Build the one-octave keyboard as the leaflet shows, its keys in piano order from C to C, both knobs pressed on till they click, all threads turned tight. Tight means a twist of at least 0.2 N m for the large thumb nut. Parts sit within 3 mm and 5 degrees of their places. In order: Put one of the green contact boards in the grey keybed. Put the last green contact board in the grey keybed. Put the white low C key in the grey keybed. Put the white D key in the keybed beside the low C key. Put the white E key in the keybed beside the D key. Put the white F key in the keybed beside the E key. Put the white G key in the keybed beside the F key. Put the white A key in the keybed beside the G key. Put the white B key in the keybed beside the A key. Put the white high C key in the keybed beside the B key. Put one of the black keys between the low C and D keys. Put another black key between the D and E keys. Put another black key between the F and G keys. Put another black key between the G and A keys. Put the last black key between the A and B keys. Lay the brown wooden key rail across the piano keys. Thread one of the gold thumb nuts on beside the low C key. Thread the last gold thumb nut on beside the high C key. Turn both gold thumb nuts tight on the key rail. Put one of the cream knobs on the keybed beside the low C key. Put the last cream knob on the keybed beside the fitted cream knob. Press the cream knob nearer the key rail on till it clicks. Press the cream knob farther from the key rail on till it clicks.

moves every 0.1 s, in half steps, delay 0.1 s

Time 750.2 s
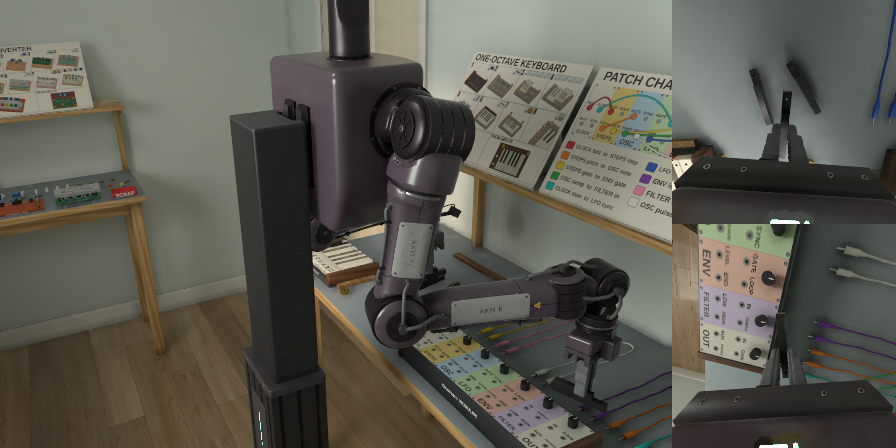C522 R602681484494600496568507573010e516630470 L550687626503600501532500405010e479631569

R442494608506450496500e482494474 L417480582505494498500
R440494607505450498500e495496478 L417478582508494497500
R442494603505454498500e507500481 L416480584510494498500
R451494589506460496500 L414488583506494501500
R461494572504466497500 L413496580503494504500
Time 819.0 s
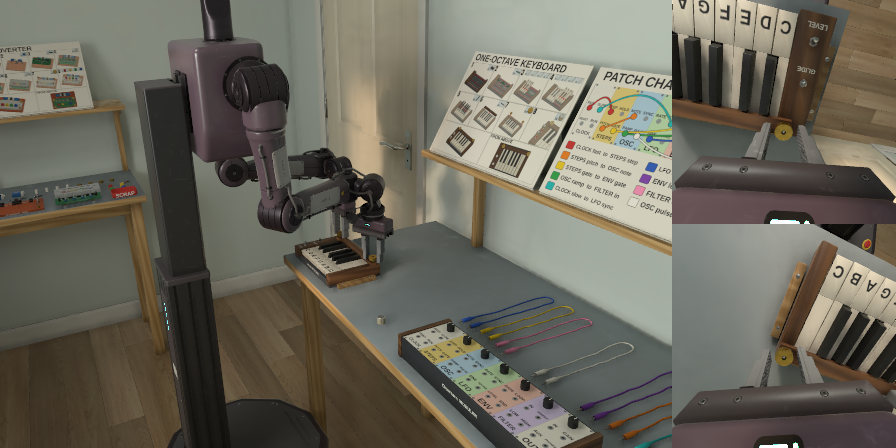C522 R518691652500600500418500557036e459630595 L495691700500600500442500582037e414630692

R499498497501392498500 L498498499500392500500
R498498499500390500500 L498498499500390500500
R498498499500390500500 L498500499500390500500
R499500497500390500500 L498500499500390500500
R498500499500392500500 L498498499501392498500
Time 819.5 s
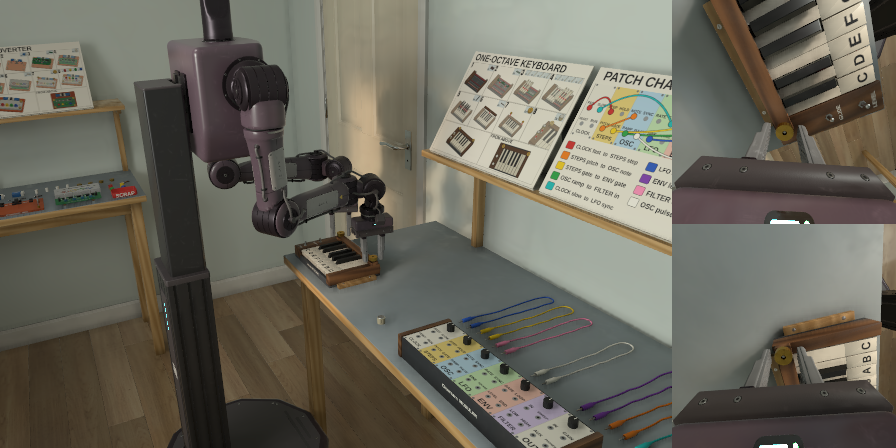C522 R518691652500600500413500451036e456631589 L495691700500600500401500484037e407631689

R497498501502392501500 L498498499501392498500
R500498500502390501500 L498498499500390500500
R498498499500390500500 L498500499500390500500
R498498499500390500500 L500500500500390500500
R498500499500390500500 L498498499500390500500
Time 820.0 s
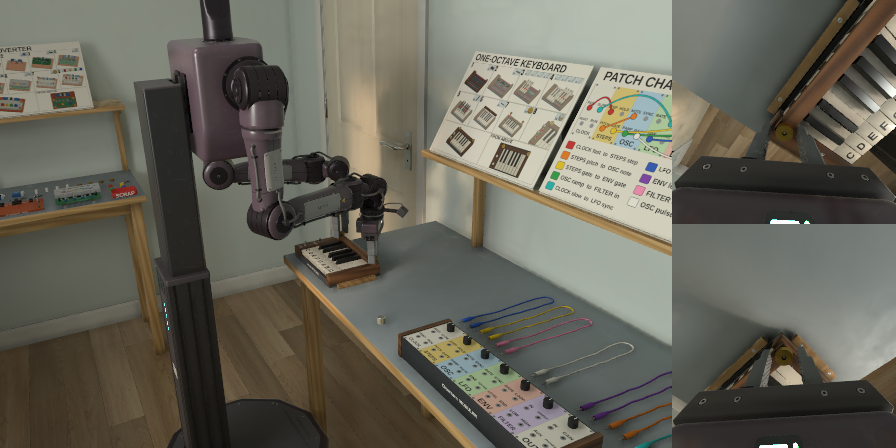C522 R517691652500600500499500400036e454631587 L495691700500600500465500406037e405631689

R498500499500390500500 L498498499500390500500
R498498499500390500500 L497500501500390500500
R497498501500390500500 L500498500500390500500
R498500499500390500500 L498498499500390500500
R500500500500390500500 L498500499500390500500
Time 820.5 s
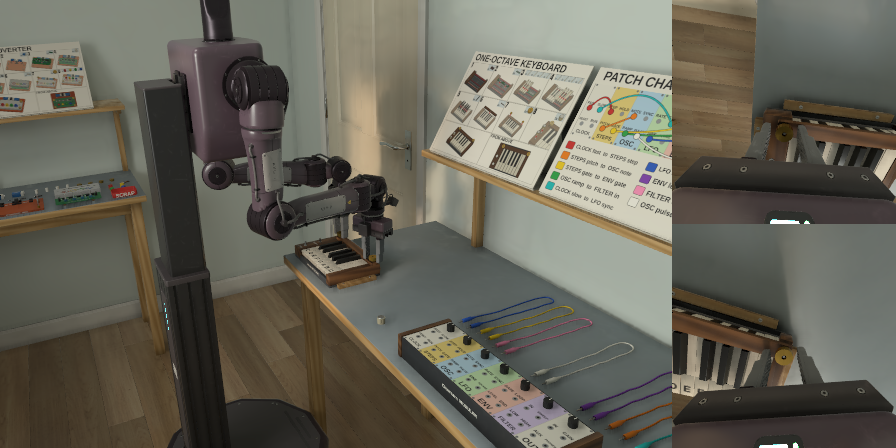C522 R517691652500600500581500442036e454631588 L495691700500600500557500418037e405631689

R500498500500390500500 L498500499500390500500
R498498499500392500500 L500498500500392500500
R498498499500390500500 L498498499500390500500
R498498499500390500500 L498498499500390500500
R498498499500390500500 L498498499500390500500
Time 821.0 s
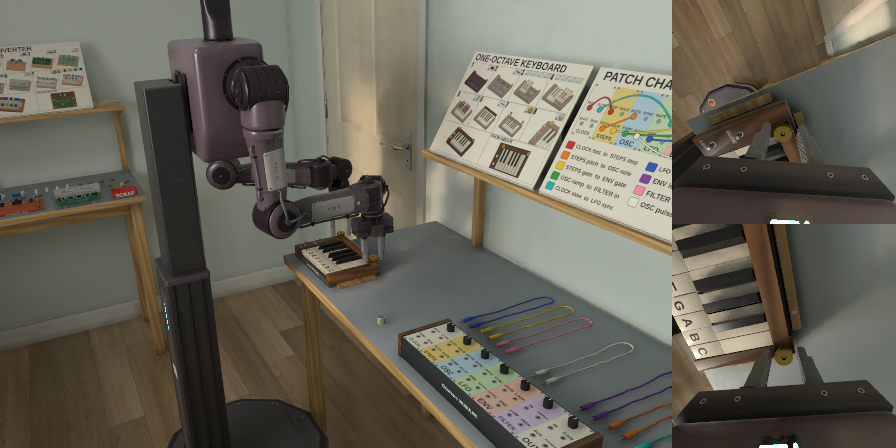C522 R518691652500600500585500552036e459631591 L495691700500600500598500520037e411631689

R498500499500390500500 L498500499500390500500
R497500501500390500500 L498498499500390500500
R498498499500390500500e513498511 L498498499500390500500e515498501
R498498499500390500500e501500507 L498498499502392501500e505500504
R496498500500390500500e500500504 L496500500500390500500e504500502
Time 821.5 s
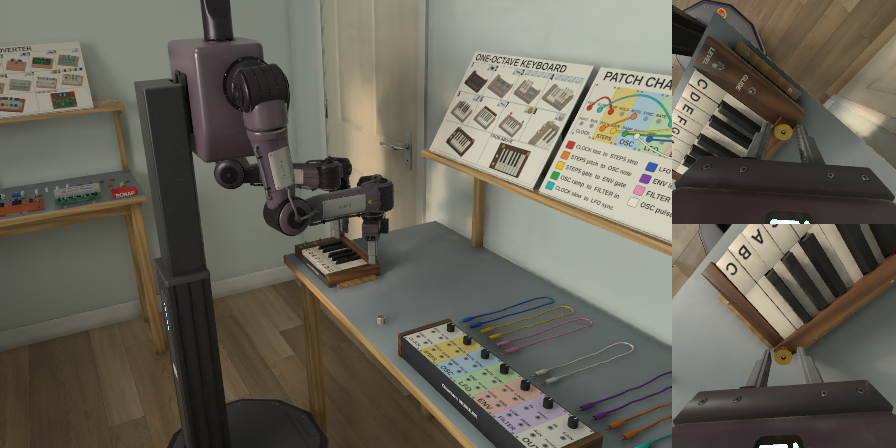C522 R518691652500600500507500600036e463630593 L495691700500600500540500592037e415630687

R496498498500396500463e504500502 L497498501500394500463e503500499
R498498499500418500500e504498502 L498498499500418500500
R500500500500448500500 L500498500500450500500e503500499
R500500500500492500500 L498500499500492500500
R498498499500532500500 L496500500500532500500
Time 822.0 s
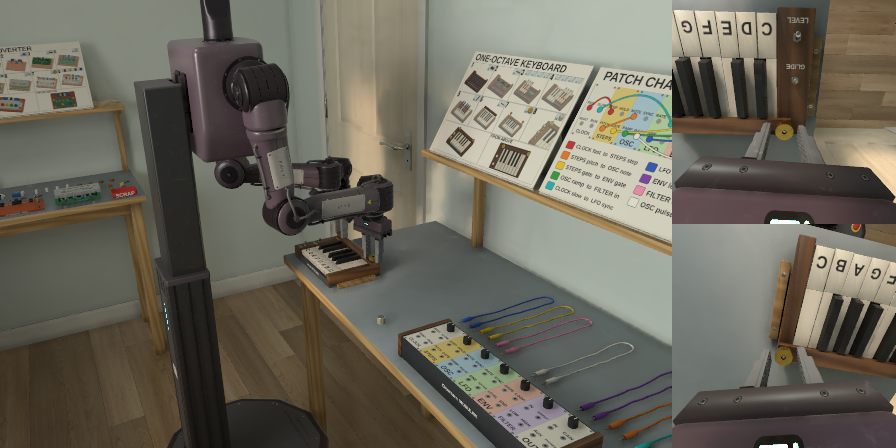C522 R518691652500600500431500572036e463630593 L495691700500600500460500592037e415630688

R496498500500570500500 L498498499500570500500
R496498498500598500500 L498498499500598500500
R496498498500610500500 L497498501500610500500
R496498498500612500500 L497498501500610500500
R496498500500614500500 L497498501500610500500
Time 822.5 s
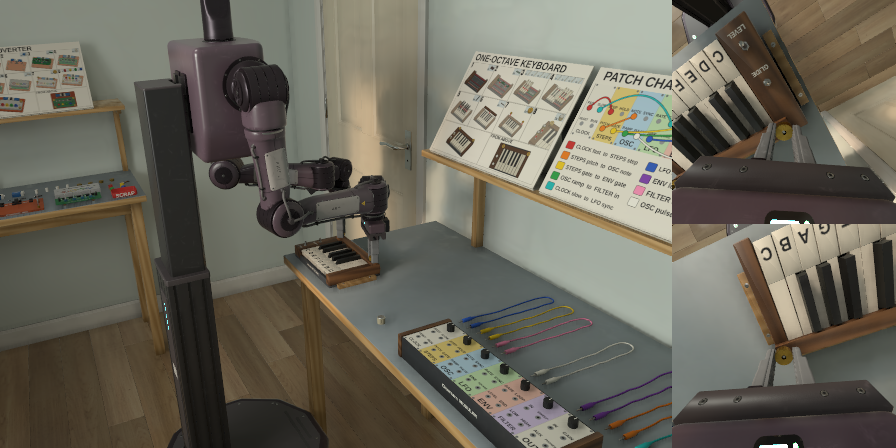C522 R518691652500600501502499600024e458631590 L495691700500600500537500593022e409631689

R496498500500614500500 L497498501500612500500
R496498500500612500500 L498498504500610500500
R497498501500612500500 L498498504500610500500
R497498501500612500500 L498498504500612500500
R497498501500614500500 L500498504500612500500
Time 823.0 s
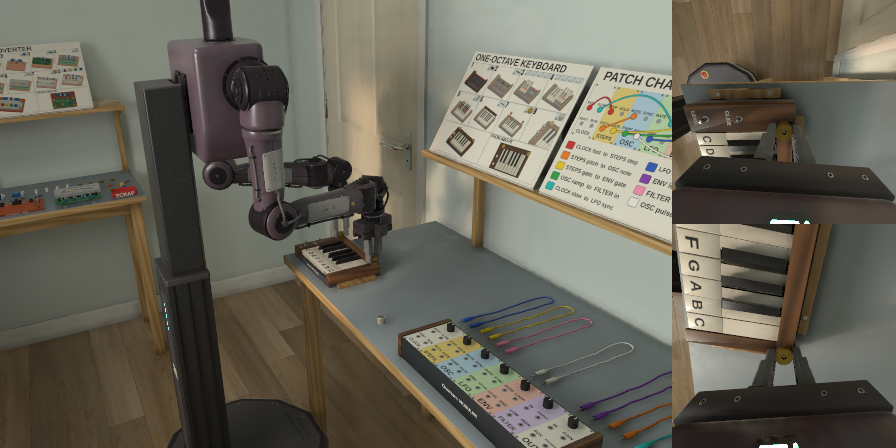C522 R518691652500600500589499546024e455631588 L494691699500600500599500513022e405631689

R497498501500612500500 L500498504500610500500
R497498501502610501500 L501498503500610500500
R499498502502612501500 L503498504501612498500
R499498502502610501500 L503498504501610498500
R499498502502610501500 L503498504501610498500
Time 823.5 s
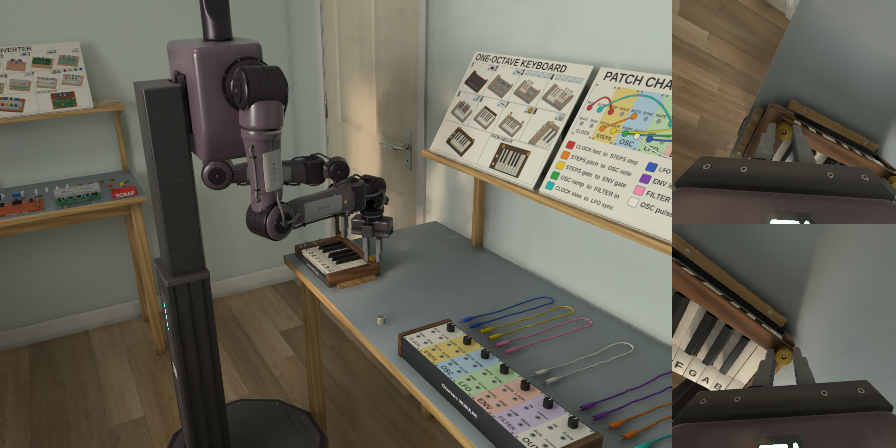C522 R517691652501600500583500444024e454631587 L494691700500600500559500420022e405631689

R499498502502610501500 L504498502501612498500
R500498500502610501500 L504498502501612498500
R500498500502610501500 L504498502501610498500
R500498500502610501500 L504498500501610498500
R500498500502610501500 L503498499501610498500
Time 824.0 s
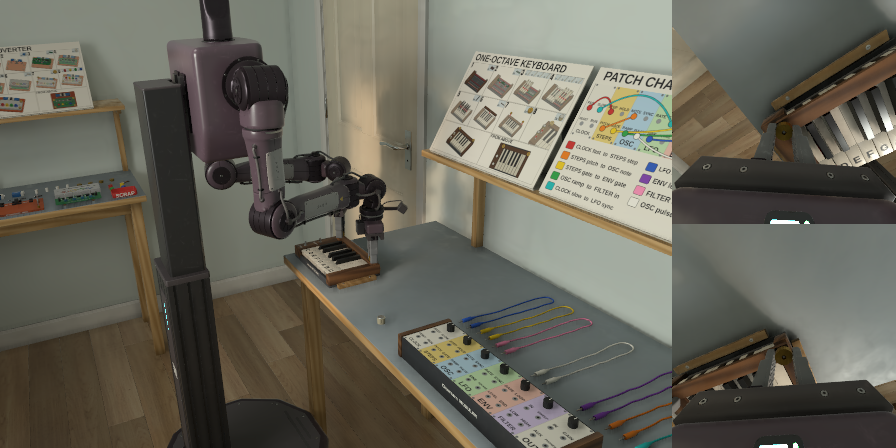C522 R517691652500600500492500400024e456631590 L494691700500600500459500409022e408631689

R500498500500610500500 L503498499501610498500
R500498500501610498500 L503498499501612498500
R501498498501610498500e514496536 L503498499500612500500
R501498498500610500500e512498535 L501498498500612500500
R500498500500610500500e503498517 L501498498500610500500e518498513
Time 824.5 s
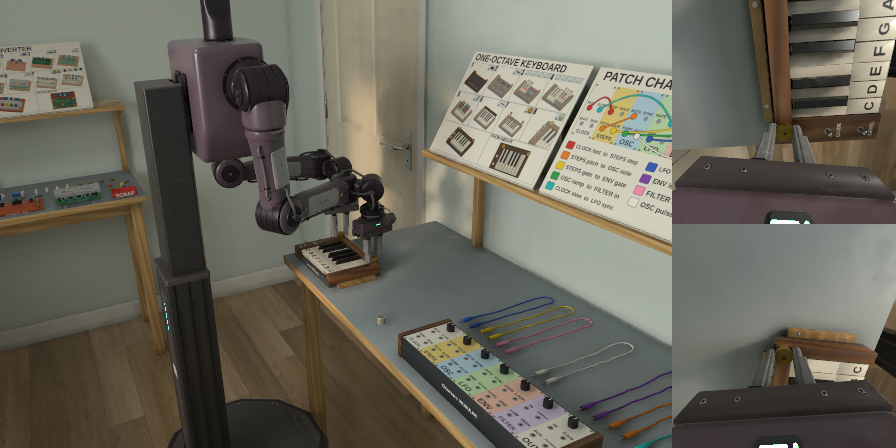C522 R517691652500600500414500449024e459631595 L494691700500600500402500481022e413631691

R498498499501610498500e499500506 L501498498500610500500e508500506
R499498497501610498500e500500504 L499498497500610500500e505500504
R498498499500606500500e501500503 L498498499500606500500e504500502
R498498499500582500500e500500500 L498498499500582500500
R498498499500554500500 L498498499500554500500e504500502
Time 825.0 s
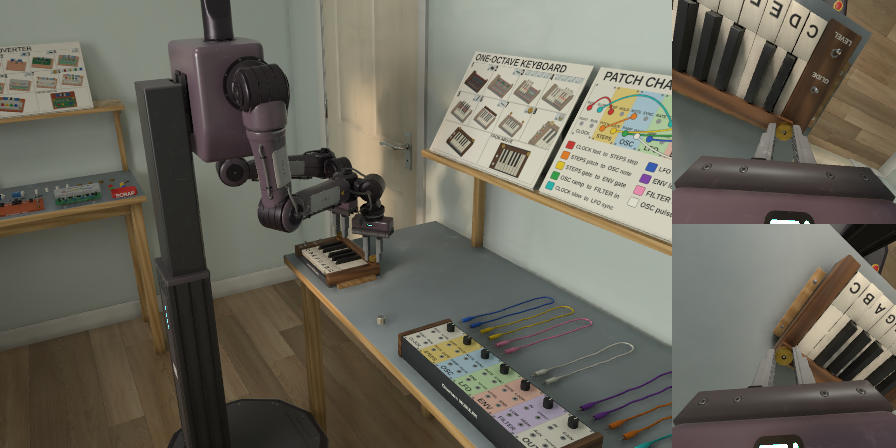C522 R518691652500600500413500549024e459630597 L495691700500600500434500575022e414630693

R498498499500528500500 L498498499500528500500
hold
hold
R496498498500498500513 L498498499500500500515
hold
R496498498500500500500
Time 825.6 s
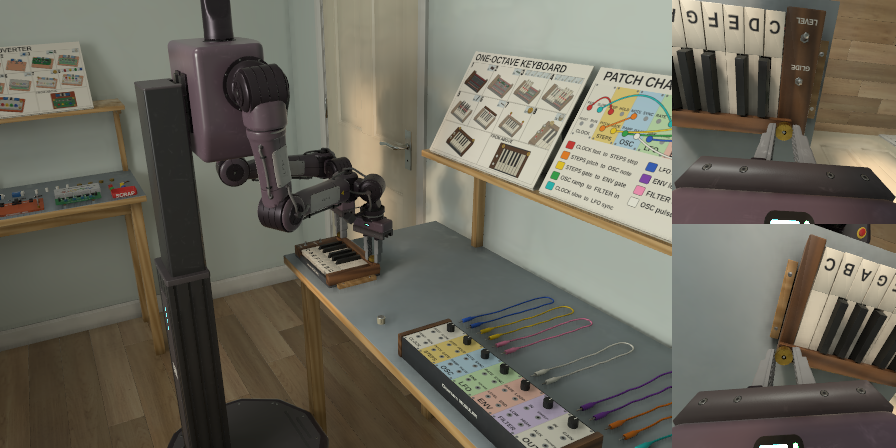C522 R518691652500600500428500569024e459630597 L495691700500600500456500590022e415630693

hold
hold
hold
R501500498500496500500 L498500499500496500500
R500500500500480500500 L498500499500480500500
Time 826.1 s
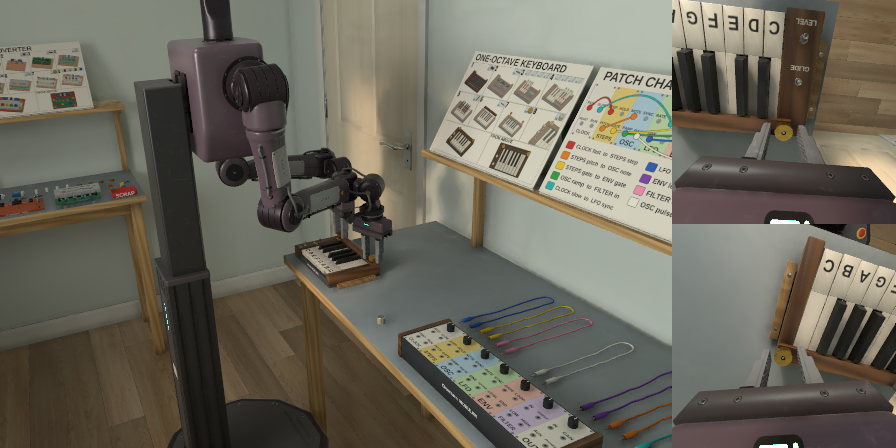C522 R517691652500600500428500569037e459630597 L495691700500600500455500590037e415630693

R498498499500460500500 L498498499500460500500
R498498499500430500500 L498498499500430500500
R498498499500402500500 L498498499500402500500
R497498496500392500500 L499498497501392498500
R499498497503390499500 L497500496501390498500
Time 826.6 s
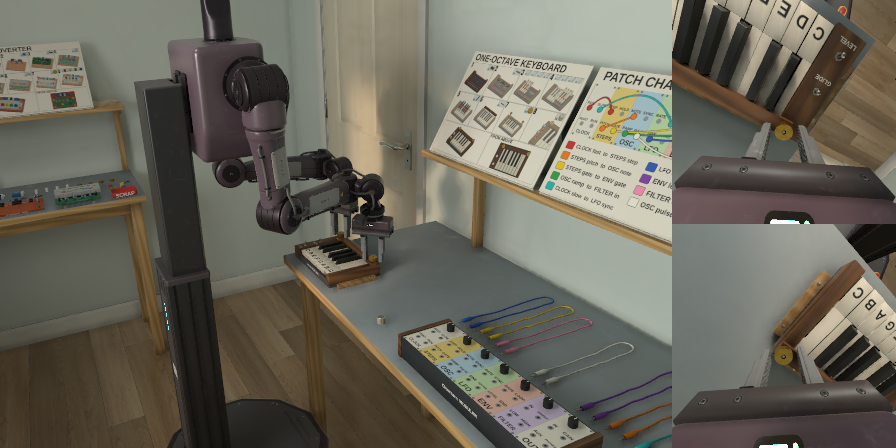C522 R517691652500600500403500524037e458631593 L495691700500600500417500555037e412631691

R498498499503390499500 L497498501500390500500
R497498501500390500500 L500498500500390500500
R498500499500392500500 L500498500500392500500
R501500498500390500500 L498500499500390500500
R498498499500390500500 L498498499501390498500
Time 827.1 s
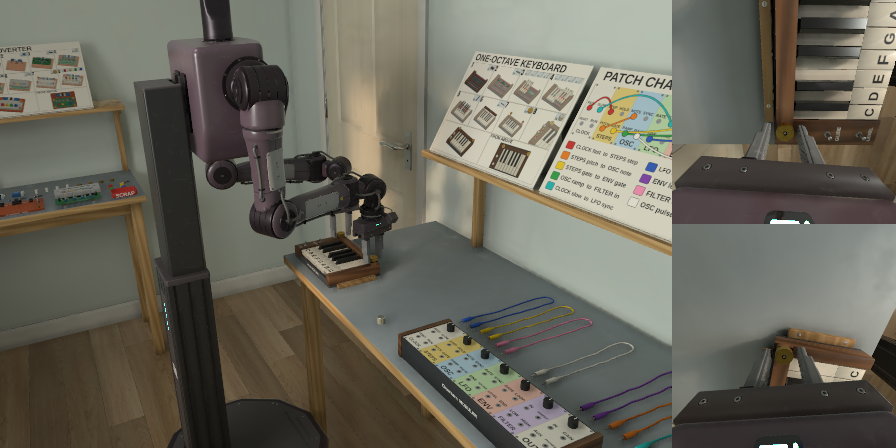C522 R517691652500600500440500420037e455631588 L495691700500600500416499445037e406631689

R498498499500390500500 L498498499501390498500
R497500501500390500500 L498500499500390500500
R498500499500390500500 L498500499500390500500
R498498499502390501500 L498498499500390500500
R500498500502392501500 L497498501500390500500
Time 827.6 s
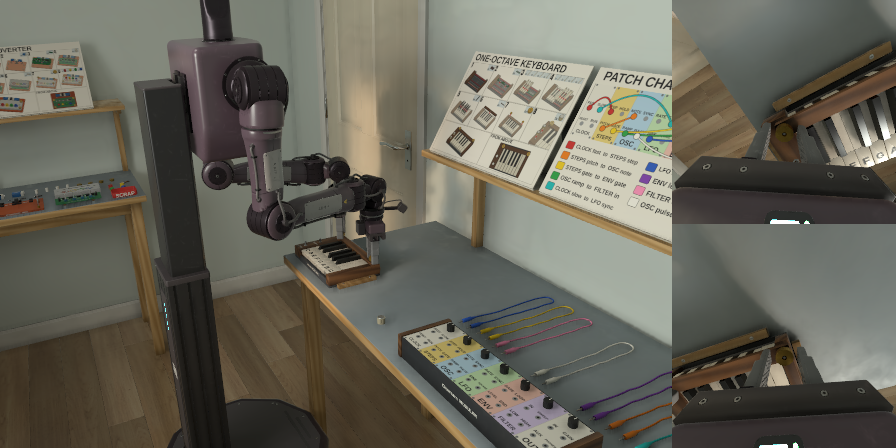C522 R517691652500600500531500405037e454631587 L495691700500600500497500400037e405631689

R498498499500392500500 L500498500500390500500
R498498499500390500500 L500500500500392500500
R498498499500390500500 L498500499500392500500
R498500499500390500500 L498498499500390500500
R498500499500390500500 L498498499500390500500
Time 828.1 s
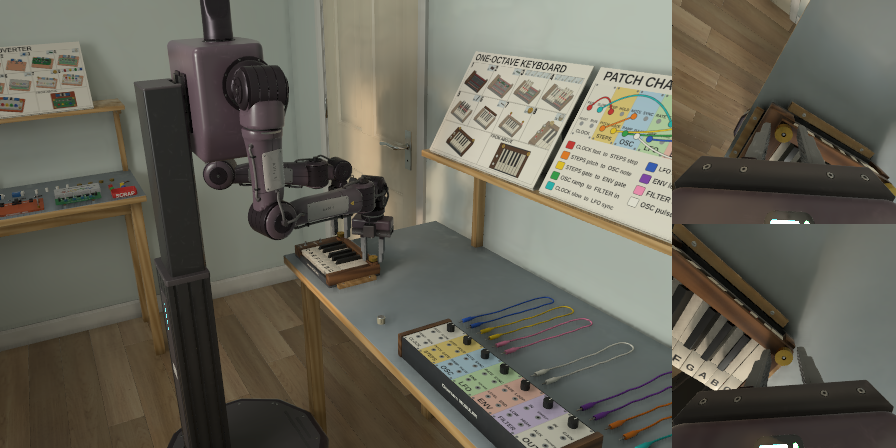C522 R517691652500600500600500491037e456631589 L495691700500600500591500457037e408631689

R499498502500390500500 L498498499500390500500
R498498499500390500500 L498498499500390500500
R498500499500390500500e531498515 L498498499500390500500
R498498499500392500500 L498500499500392500500
R498498499500392500500e523498511 L500498500500392500500
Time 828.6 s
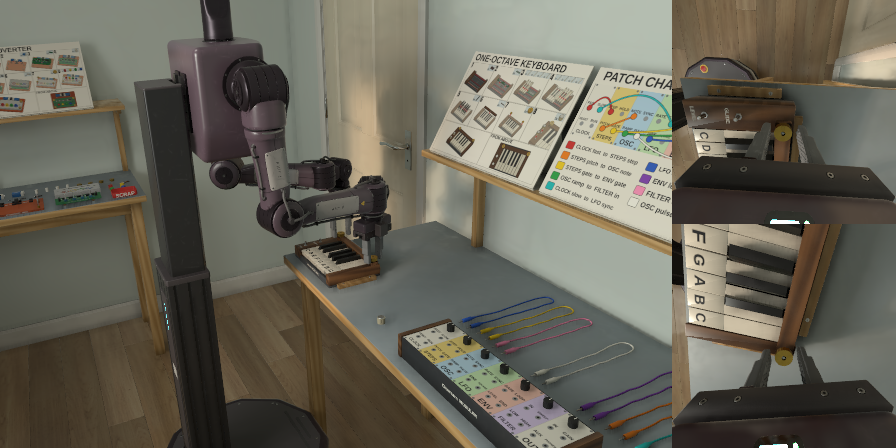C522 R517691652500600500565500576037e460631592 L494691700500600500587500550037e412631688

R497500501500390500500e511498505 L498498499500390500500e515498496
R498498499500390500500e504500502 L496498500500390500500e502500501
R496498498500390500500e503500504 L496500500500390500500e502500501
R496498500500394500463e504500502 L497500501500394500463e504500500
R498498499500418500500 L498498499500418500500
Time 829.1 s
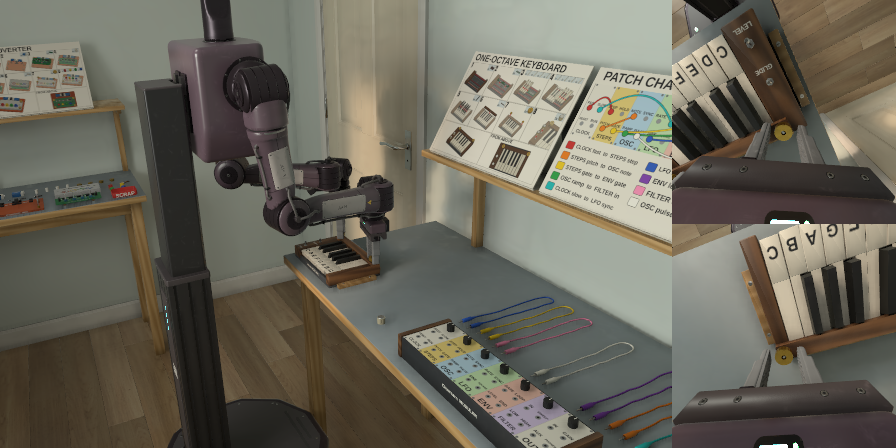C522 R518691652500600500466500594037e463630593 L495691700500600500500500600037e415630687

R500498500500450500500e502498501 L498498499500450500500e503498499
R500500500500492500500 L500498500500492500500
R496500498500532500500 L497498501500532500500
R496500498500570500500 L497498501500570500500
R496500498500598500500 L497498501500598500500
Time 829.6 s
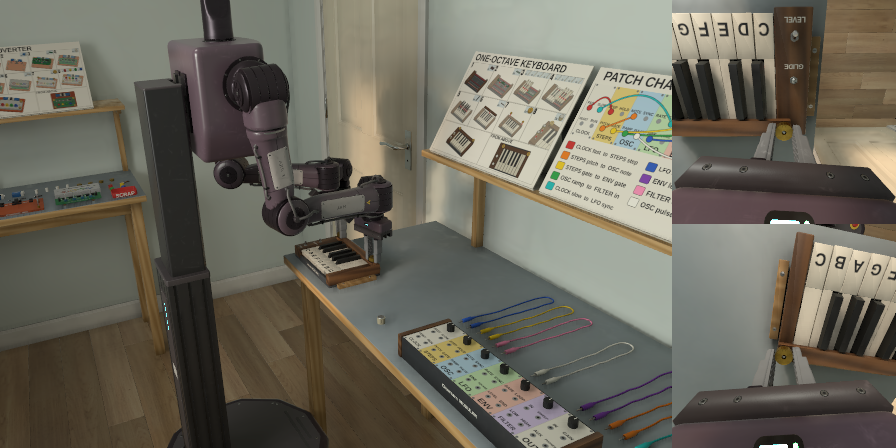C522 R518691652500600500439500579024e462630593 L495691700500600500470500595023e415630688

R496500498500610500500 L497498501500610500500
R496500500500612500500 L497498501500612500500
R496500500500612500500 L497498501500612500500
R496498500500614500500 L498498504500614500500
R497498501500612500500 L498498504500612500500
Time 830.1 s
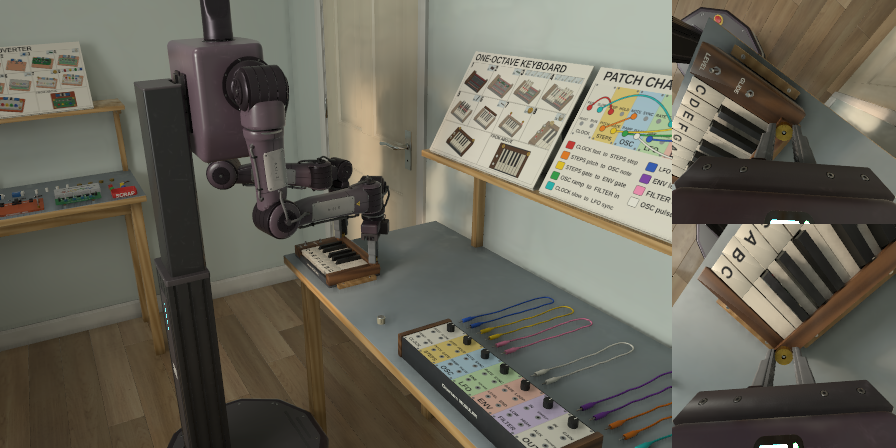C522 R518691652500600500544500590024e456631589 L495691699500600500572500570022e408631689

R497498501500612500500 L498498504500612500500
R496498503500614500500 L498498504500614500500
R496498503500612500500 L500498504500612500500
R496498503500612500500 L500498504500612500500
R498498504500612500500 L500498504501612498500
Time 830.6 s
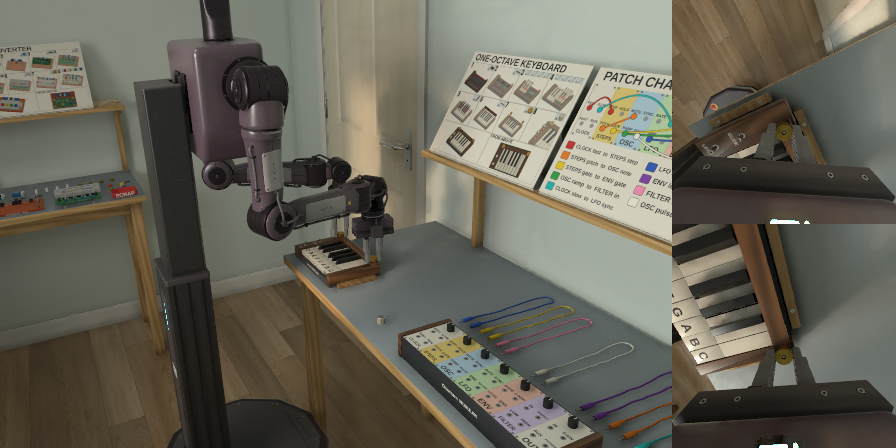C522 R518691652500600500599500516024e454631588 L494691699500600500598500482022e405631689

R499498502500612500500 L501498503501614498500
R499498502501612498500 L503498504501612498500
R499498502501612498500 L503498504501612498500
R501498503500612500500 L503498504501612498500
R501498503500612500500 L504498502501612498500
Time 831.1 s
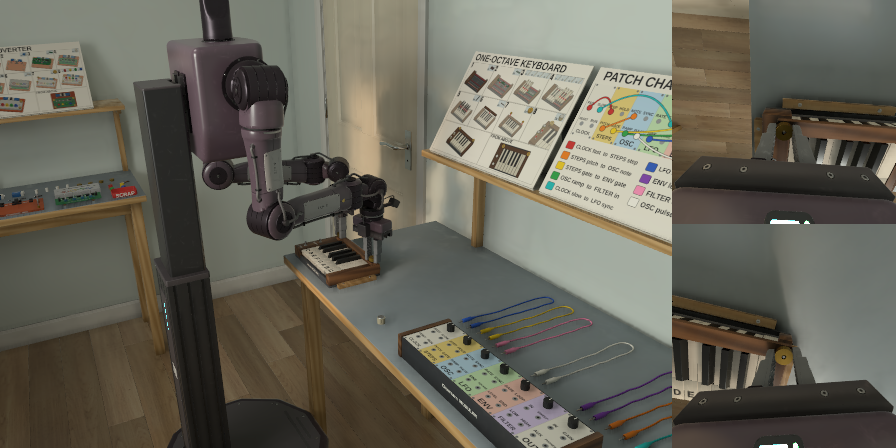C522 R517691652500600500562500421024e455631588 L494691700500600500532500405022e405631689

R501498503501610498500 L504498502501614498500
R502498501501610498500 L502498501500614500500
R502498501501612498500 L502498501500612500500
R500498500501612498500 L503498499500612500500
R500498500501610498500 L503498499500614500500
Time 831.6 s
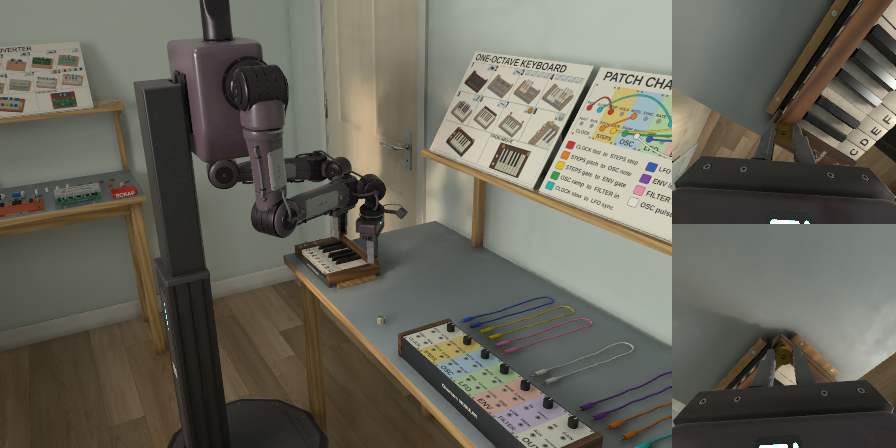C522 R517691652500600500461500408024e457631591 L494691700500600500433500426022e409631690

R500498500500610500500 L503496499500612500500
R500498500500610500500 L501496498500612500500
R500498500500610500500e506498519 L501496498500612500500e523498513
R500498500500610500500e502500505 L500496500500612500500e511498505
R499498497500610500500e502500505 L500496500500612500500e504500500
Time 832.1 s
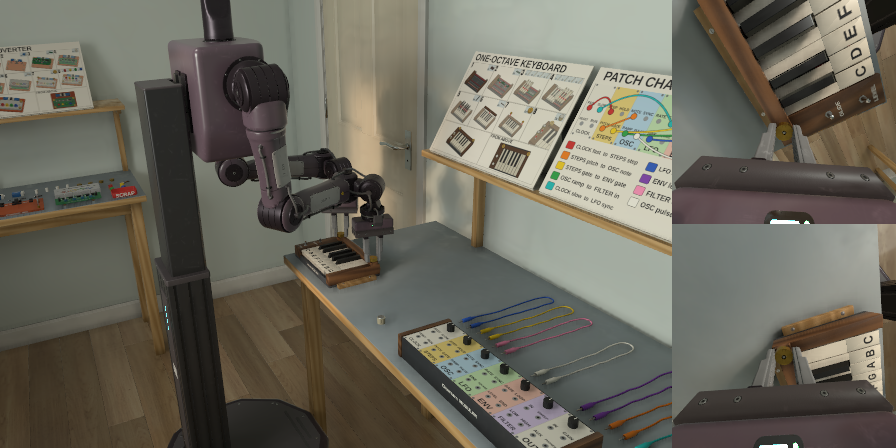C522 R517691652500600500400500500024e459630596 L495691700500600500405500532022e414630693

R499498497500606500500e502500505 L498496499500608500500e503500499
R498498499500582500500 L498496499500584500500
R498498499500554500500e501500503 L498496499500554500500e504500500
R498498499500528500500 L498496499500528500500
hold
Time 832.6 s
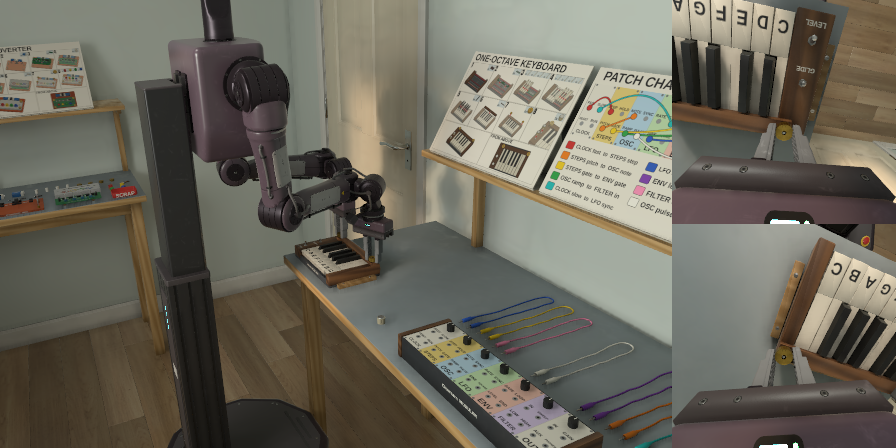C522 R518691652500600500425500566024e459630597 L495691700500600500452500588022e414630693

hold
R498498499500500500513 L497496501500500500515
hold
hold
hold
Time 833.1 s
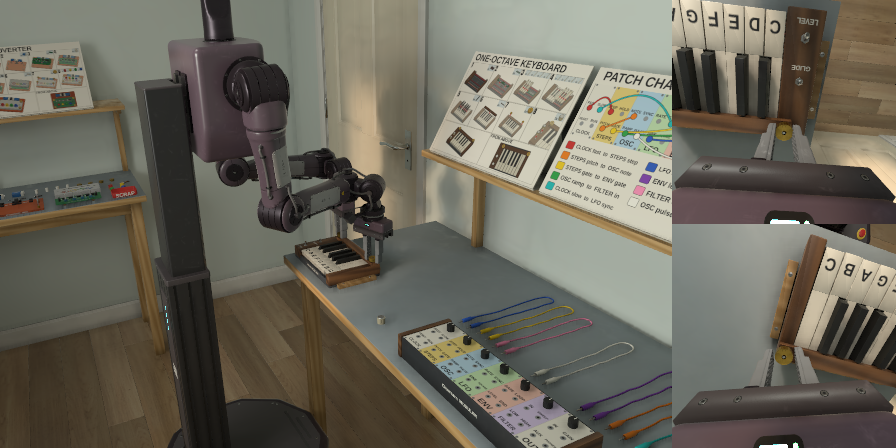C522 R518691652500600500428500569037e459630597 L495691700500600500455500589036e414630693

hold
R498498499
R498498499500498500500 L499500497500498500500
R499498497501482498500 L499500497500482500500
R498498499501460498500 L498498499500460500500
R496498498500428500500 L498498499500428500500
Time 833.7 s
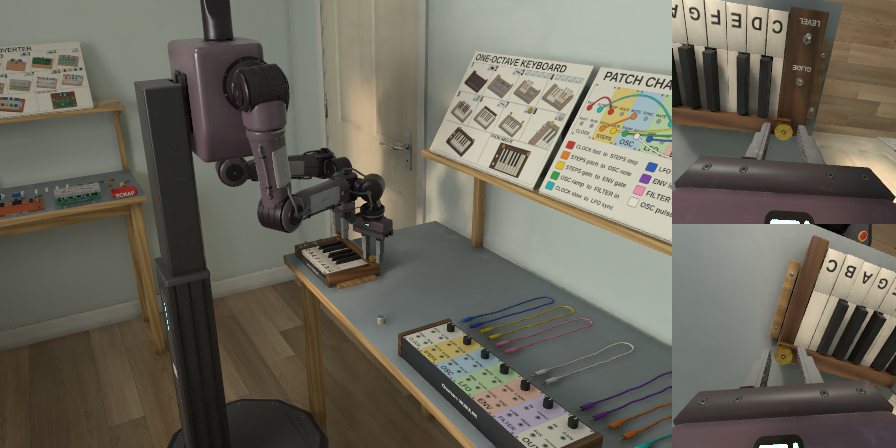C522 R518691652500600500424500565037e459630596 L495691700500600500450500587037e414630693

R496498498500402500500 L498498499500402500500
R499500497500392500500 L498498499501392498500
R501500498500392500500 L497500496501392498500
R498498499500392500500 L498500499500392500500
R498498499500390500500 L500498500500390500500
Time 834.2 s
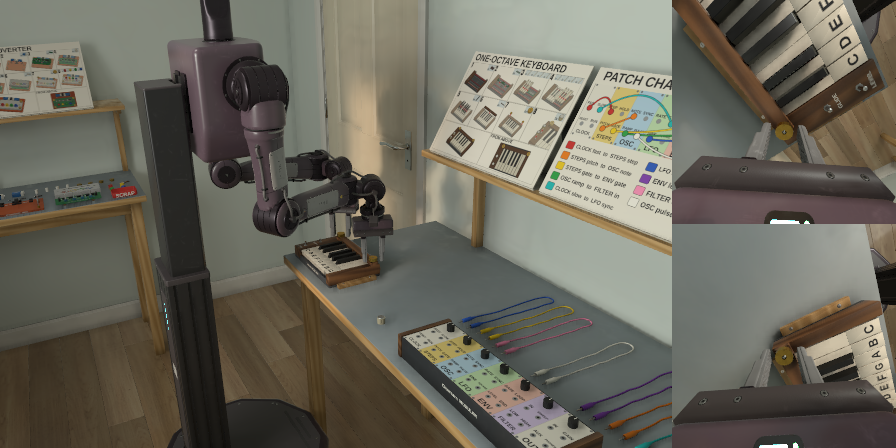C522 R518691652500600500404500472037e456631590 L494691700500600500400500506037e408631690

R498500499500390500500 L498498499500392500500
R498498499502392501500 L498498499500392500500
R498498499502392501500 L498498499501390498500
R497498501500392500500 L498500499501390498500
R497498501501390498500 L498500499500390500500
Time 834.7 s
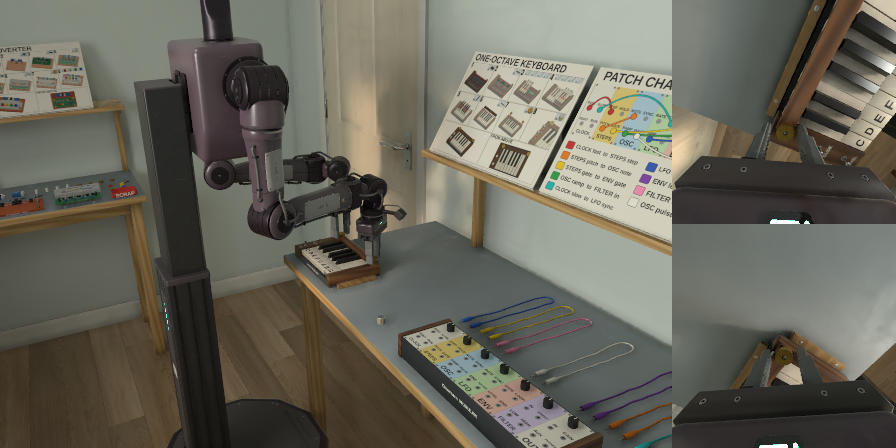C522 R517691652500600500477500403037e454631588 L494691700500600500446500416037e405631689

R500500500500390500500 L500498500500390500500
R501500498500390500500 L500498500500392500500
R498498499500390500500 L497498501500392500500
R496498500500392500500 L498498499500390500500
R498498499500392500500 L498498499500390500500
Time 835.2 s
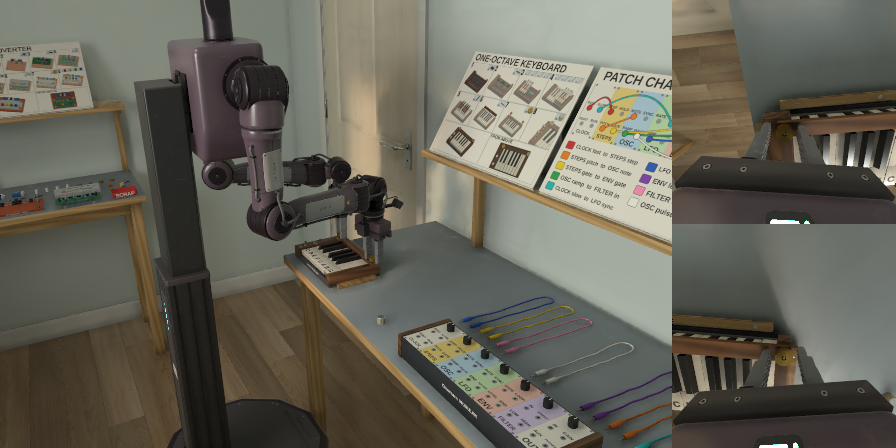C522 R518691652500600500566500425037e454631587 L495691700500600500537500407037e405631689

R500498500500390500500 L498500499500390500500
R498500499500390500500 L498500499500392500500
R498500499500390500500 L500498500500392500500
R498498499500392500500 L498498499500390500500
R498498499500392500500 L498500499500390500500
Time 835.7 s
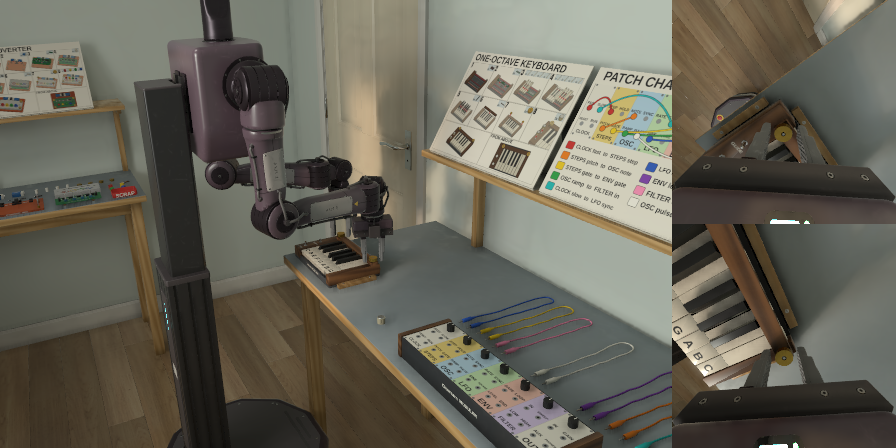C522 R517691652500600500598500521037e457631589 L495691700500600500599500486037e408631689

R498498499500390500500 L498498499500390500500
R498498499500390500500 L498498499500392500500
R498500499500394500463 L498498499500396500463
R498500499500420500500e516498508 L498500499500420500500e515498496
R498498499500450500500 L497498501500450500500
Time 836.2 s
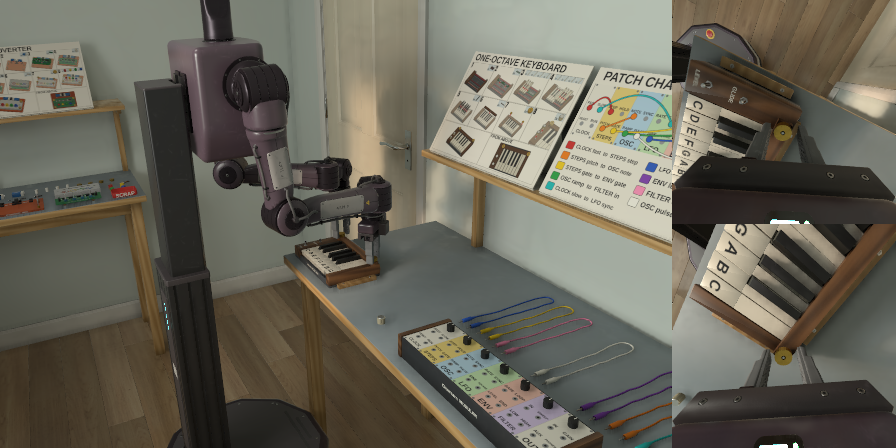C522 R518691652500600500531500595037e463630592 L495691700500600500562500579037e415630687

R496498500500492500500 L496498500500492500500
R497498501500532500500 L499498502500530500500
R497498501500570500500 L499498502502570501500
R497498501500596500500 L499498502502598501500
R499498502500606500500 L498498504500608500500
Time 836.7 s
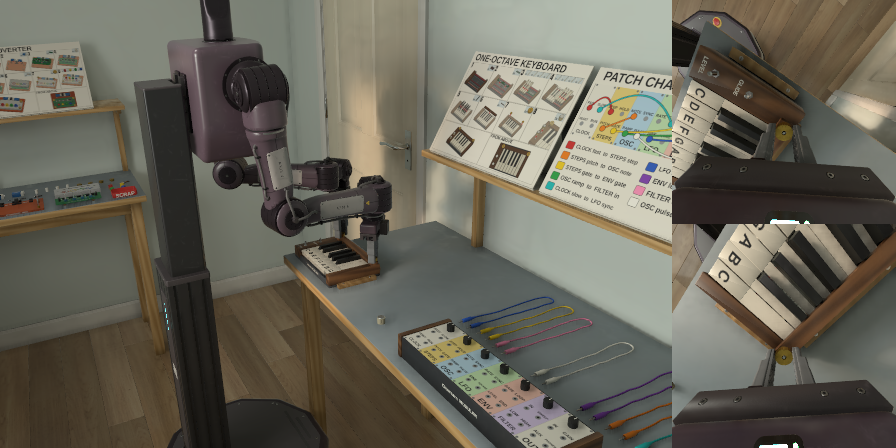C522 R517691652500600500537500593023e461631592 L495691700500600500565500576024e414631688

R499498502500608500500 L498498504499612497500
R499498502500610500500 L501498503501612498500
R500498500500612500500 L500498500500612500500
R500498500500610500500 L500498500500610500500
R498498499500610500500 L500498500500610500500
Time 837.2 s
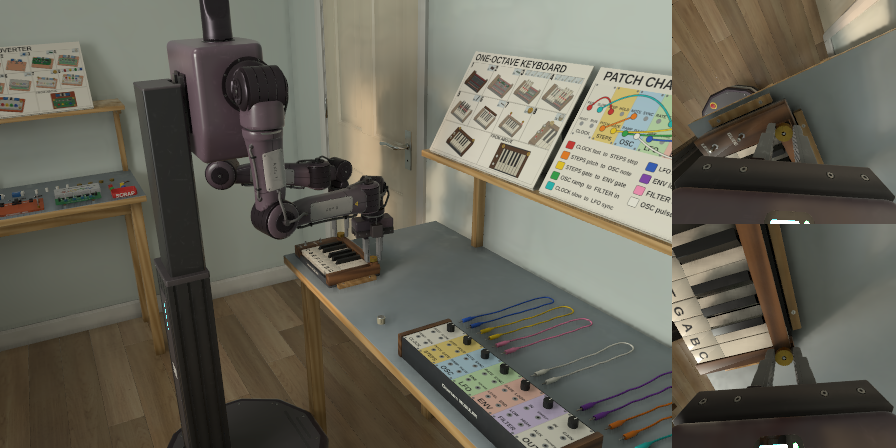C522 R517691652500600500598500518024e456631590 L494691700500600500599500484025e408631689

R498500499500608500500 L500498500500610500500
R497500496500608500500 L498498499500608500500
R497500496500608500500 L496498498500608500500
R496498498500608500500 L496498498500610500500
R498498499500608500500 L496498500500608500500
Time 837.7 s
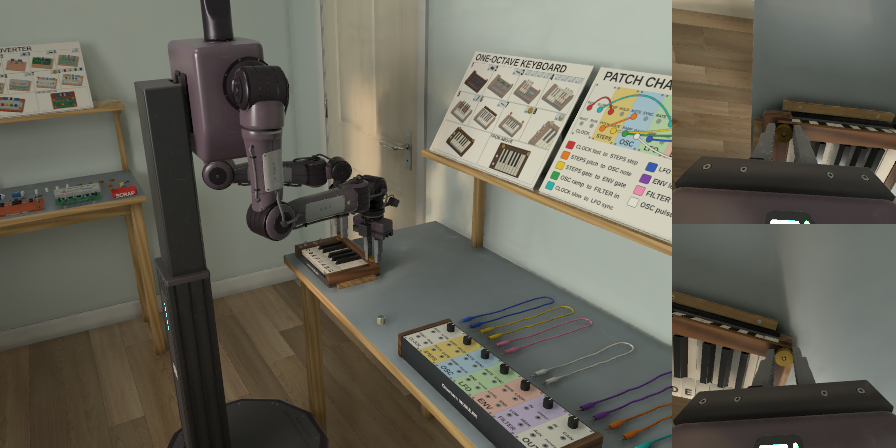C522 R518691652500600500565500424023e454631587 L495691700500600500536500407025e405631689

R497498501500610500500 L497498501500608500500
R497498501500608500500 L499498502500608500500
R497500501502608501500 L499498502502608501500
R500500500502608501500 L498498504502608501500
R499500502500610500500 L498500504500608500500
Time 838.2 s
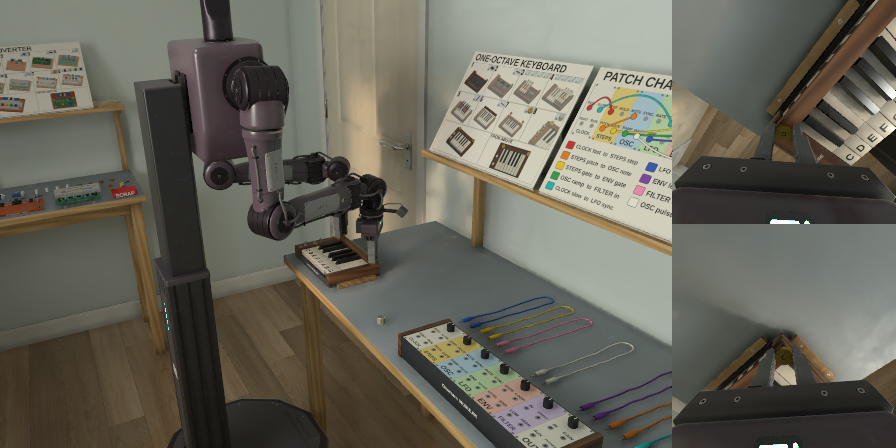C522 R518691652500600500470500405024e455631588 L495691699500600500439500421023e406631689

R499500502500610500500 L501500503500608500500
R500498500500604500500 L502500501501604498500
R500498500500582500500 L500500500501582498500
R498498499500554500500 L500498500500554500500
R500498500501528498500 L500498500500528500500
